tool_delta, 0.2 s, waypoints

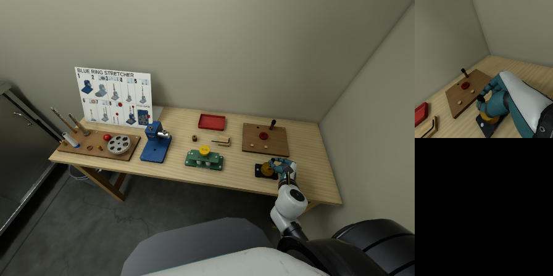R 281 630 362, -35 54 76, 91 0 41, 5, tips 16 33 124, 16 59 125, 6 45 62, -10 43 56, -22 42 51. Base. Camera 1543, 0 79 61, 100 0 0

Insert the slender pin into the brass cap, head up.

R498500500500500500499t501499500i500501500m500500500r500500500l501500500 B500500500
